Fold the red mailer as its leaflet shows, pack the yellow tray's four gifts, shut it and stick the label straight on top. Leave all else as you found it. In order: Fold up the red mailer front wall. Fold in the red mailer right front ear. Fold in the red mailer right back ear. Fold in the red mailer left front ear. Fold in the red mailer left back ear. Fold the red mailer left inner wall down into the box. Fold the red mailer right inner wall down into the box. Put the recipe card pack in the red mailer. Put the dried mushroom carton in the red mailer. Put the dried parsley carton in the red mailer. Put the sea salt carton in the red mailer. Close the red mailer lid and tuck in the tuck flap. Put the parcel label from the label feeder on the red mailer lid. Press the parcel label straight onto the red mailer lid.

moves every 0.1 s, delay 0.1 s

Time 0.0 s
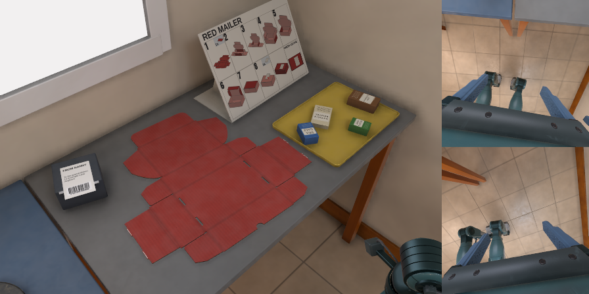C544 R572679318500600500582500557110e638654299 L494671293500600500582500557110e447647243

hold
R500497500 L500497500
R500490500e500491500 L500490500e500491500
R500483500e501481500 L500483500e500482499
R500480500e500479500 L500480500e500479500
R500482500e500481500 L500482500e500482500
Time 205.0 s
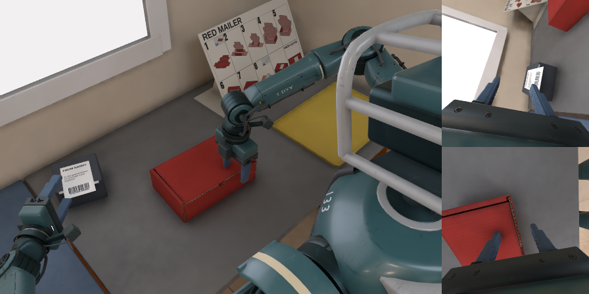C544 R509689422500600500562500422062e577611440 L408672392504512599506599488062e444630283

R500491500502491500500 L502516506
R500484501503485500500 L502530512499499500500
R500482504503482499500 L502536514
R501483506503481499500 L502533516
R502485511503482500500 L502525522
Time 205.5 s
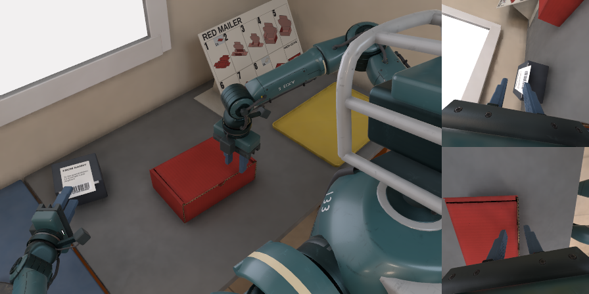C544 R509682423500600505581503441034e578607440 L409687398504513599506599487026e442637292

R503488515503482499500 L502516527
R504491517503482499500 L502508522
R504494518503481499500 L501502512500500500474
R504495518503481500500 L500499504
R503495519503482500500
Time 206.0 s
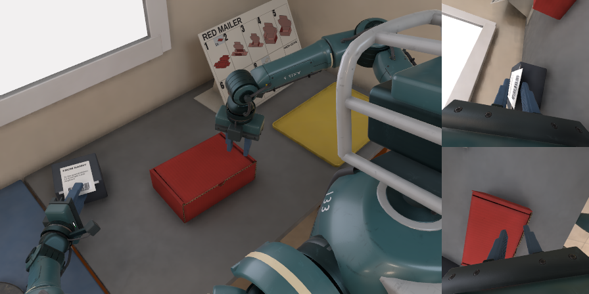C544 R511677432498599510596505473034e583607442 L410691407504513599506599487015e442640302

R503495519503482499500
R504496519504482499500
R504496519504481500500 L500497500
R504496519503481500500 L500494499
R504496518503482499500 L500489497
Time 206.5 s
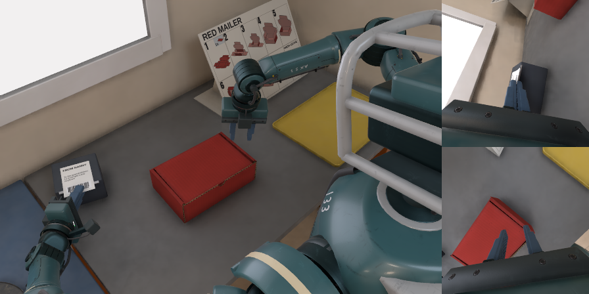C544 R513675443493599515599505509034e589607444 L410690407504513599505599487000e442640301

R504496519503482499500e509498502 L500484493
R504495519503482499500 L500475486
R504495519503482500500 L499472482
R503495518504481500500 L500482488
R503496518504481499500 L500494497
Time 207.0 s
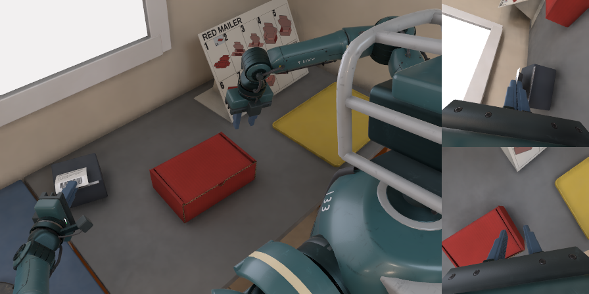C544 R515672453488598518590503543034e595608445 L410678400504513599506599487000e442633292

R503496518503482499500 L500500500500500500500
R504496517503484500500
R503498510502490500500 L500500500
R501500503
hold
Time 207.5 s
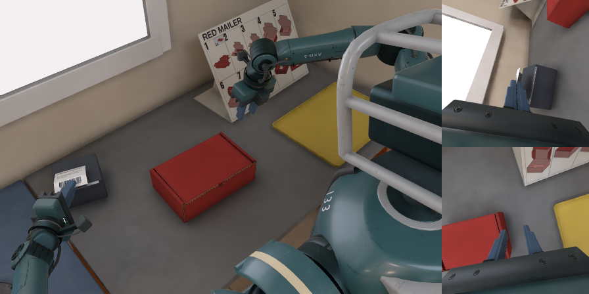C544 R516671460484597519578500562034e598609446 L410678401504513599506599487000e442633292

hold
L521492504500499500500
L541485509500497500500
L547485511500495501500
L545492510500495500500
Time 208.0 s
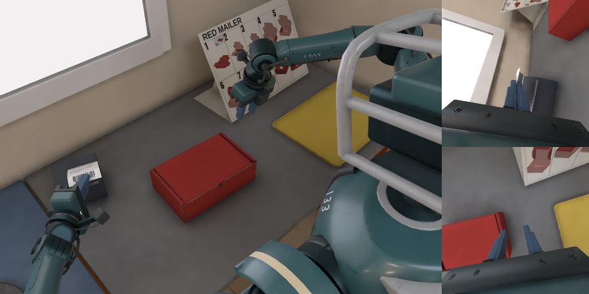C544 R516671459484597519578500562034e598609446 L426673404498513599506599487000e443633285

L537497508500496500500e505524487
L526499505500497500500
L519499504500497500500
L519498505
L520500505501498501500
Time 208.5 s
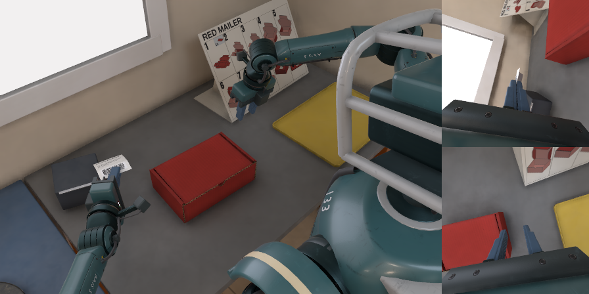C544 R516671459485597519578500562034e598609446 L439673407495513599507599487000e445643281

L525500506501497501500
L535501508500496500500
L544501510499495500500
L549502510499494500500
L551502511499494500500e496502538
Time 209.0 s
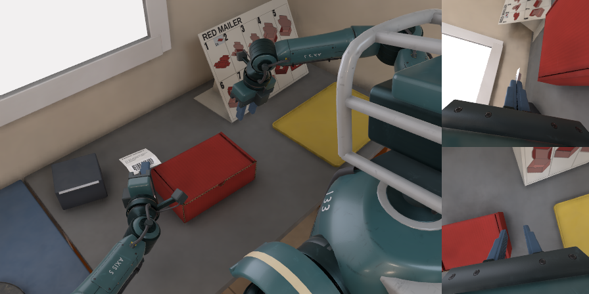C544 R516671459485597519578500562034e598609446 L460673412487512598508599489000e443641292

L552502511499494500500e498504545
L552501511499494500500e502509550
L552501511500495500500e507515552
R495502497 L548506511500496500500e512521550
R479505487 L536521510e514524539
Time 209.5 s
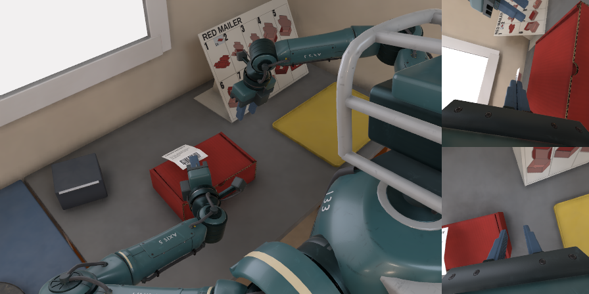C544 R514671458485597519578500562034e597609446 L490675419477513596509599488000e445647318

R464508478 L522532508e513525524
R457509474 L509525504e508517510
R458509474 L502515501
R459509474 L500510500
R460511474 L500509500
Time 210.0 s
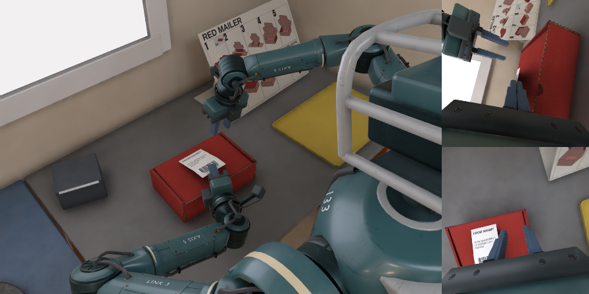C544 R492676445485597519578500562034e576612440 L493686420477513596509599489000e449655325

R462515473
R468515476
R482509487
hold
L500500500
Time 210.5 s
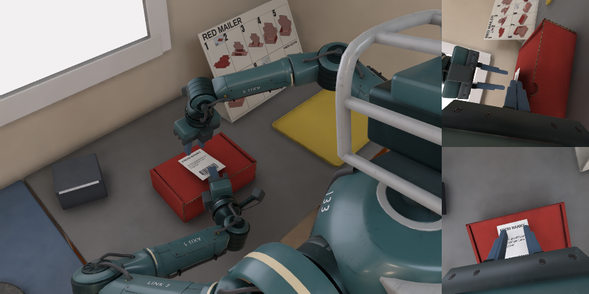C544 R481681437485597519579500562034e562616433 L493687420477513596509599489000e449656325

hold
hold
hold
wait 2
R501511500
R501522501
